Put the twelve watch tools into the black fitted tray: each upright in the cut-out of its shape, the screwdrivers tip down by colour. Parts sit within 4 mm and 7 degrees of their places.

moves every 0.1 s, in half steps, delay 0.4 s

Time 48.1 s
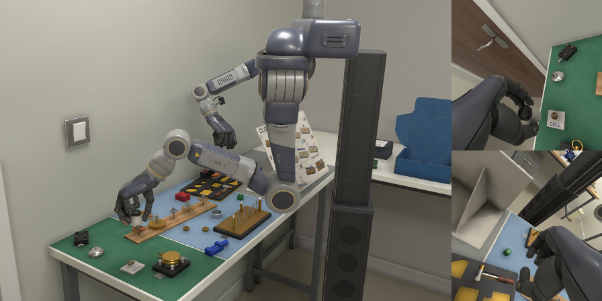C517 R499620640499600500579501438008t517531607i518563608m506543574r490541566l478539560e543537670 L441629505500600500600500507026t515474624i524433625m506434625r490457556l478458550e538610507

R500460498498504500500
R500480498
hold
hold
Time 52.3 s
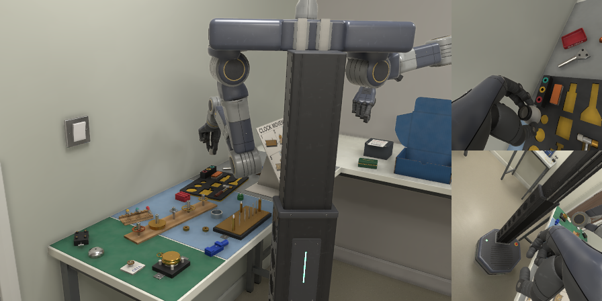C517 R634594638500600500455500411008t517531607i518563608m506543574r490541566l478539560e675524598 L489629659500600500533500405026t515474624i524433625m506434625r490457556l478458550e516610566

hold
R497498497
hold
hold
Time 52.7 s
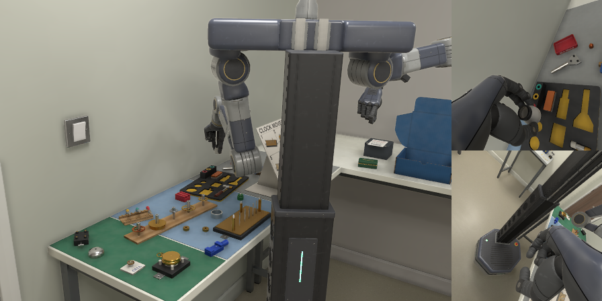C517 R638594635500600500452500412008t517531607i518563608m506543574r490541566l478539560e677524594 L493629662500600500529500404026t515474624i524433625m506434625r490457556l478458550e516610568

L481506502500508500500
L464512507500518500500
L452520506500526500500
L450524504500532500500
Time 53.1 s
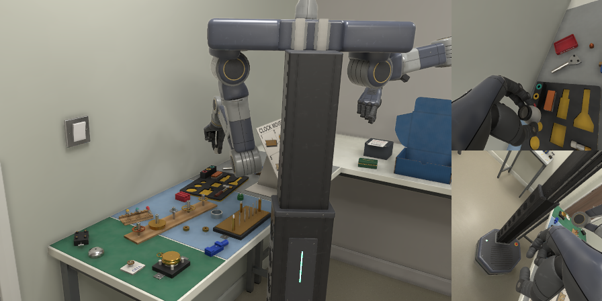C517 R637594635500600500452500412008t517531607i518563608m506543574r490541566l478539560e677524594 L493629662500600500529500404026t515474624i524433625m506434625r490457556l478458550e516610568

L458526497500536498500
L467526491502538500500
L475528484502538500500
L479528481500538500500
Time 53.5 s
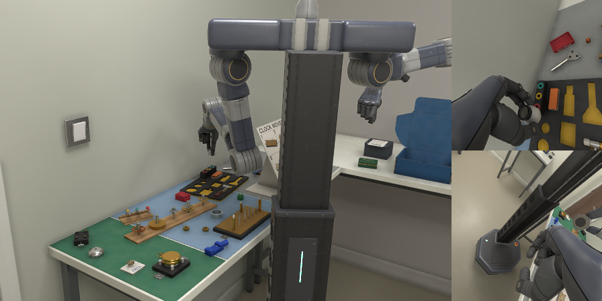C517 R637594635500600500452500412008t517531607i518563608m506543574r490541566l478539560e677524594 L484633664500600500511500401026t515474624i524433625m506434625r490457556l478458550e517610574

L482526480500538500500
L482526480500538500500
L484528478500538500500
L487532477500538500500
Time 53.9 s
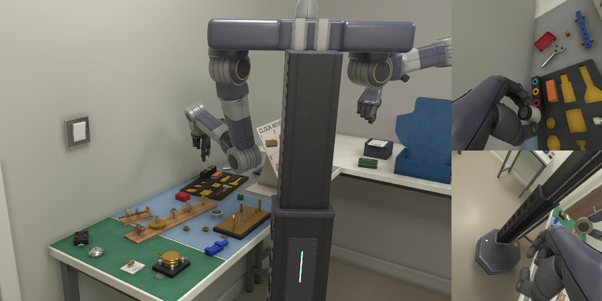C517 R637594635500600500452500412008t517531607i518563608m506543574r490541566l478539560e677524594 L479638662500600500486500401026t515474624i524433625m506434625r490457556l478458550e515610577

L491546477500532500500
L494558480500524500500
L497554487500514502500e498500502
L499540494
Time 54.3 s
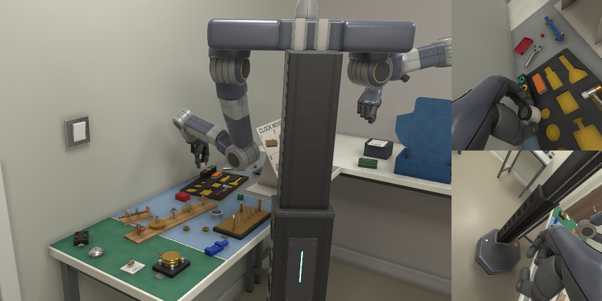C517 R637594635500600500452500412008t517531607i518563608m506543574r490541566l478539560e677524594 L475646657500600500454500411026t515474624i524433625m506434625r490457556l478458550e514609584

L500520498
L498506498500500500500
Lt502486497i499507498
hold
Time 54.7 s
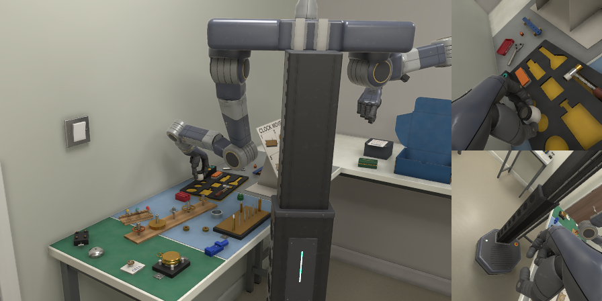C517 R637593635500600500452500412008t517531607i518563608m506543574r490541566l478539560e677524594 L474657655500600500444500417026t515474624i524433625m506434625r490457556l478458550e513609584

hold
hold
L498498500
hold
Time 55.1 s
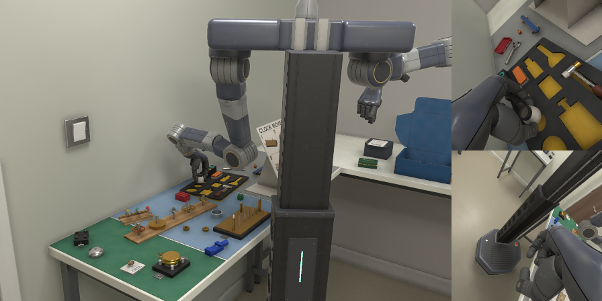C517 R637594635500600500452500412008t517531607i518563608m506543574r490541566l478539560e677524594 L474658655500600500444500417026t515474624i524433625m506434625r490457556l478458550e513609584

hold
hold
L493504494
L488508489
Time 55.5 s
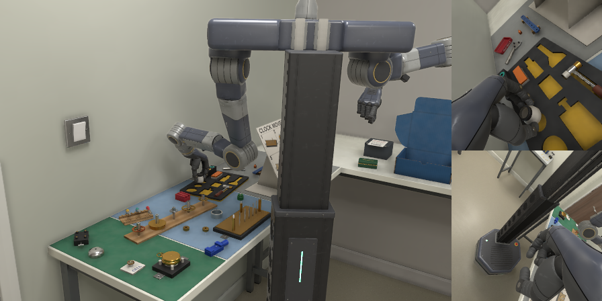C517 R637594635500600500452500412008t517531607i518563608m506543574r490541566l478539560e677524594 L474658655500600500444500417026t515474624i524434625m506434625r490457556l478458550e513609585

L490512492
L495514495
L498516498
L498516498t500489498i500505499m500505499
L498508498t500496500i500502500m500502500
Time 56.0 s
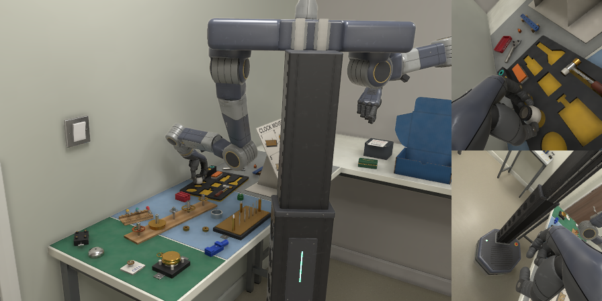C517 R637594635500600500452500412008t517531607i518563608m506543574r490541566l478539560e677524594 L473659654500600500444500417026t515474624i524434625m506434625r490457556l478458550e512609585

Lt500501500i500499500m500499500
Lt500502500i499498500m500498500
Lt500503500i500497500m500497500
Lt500504500i500496500m500496500
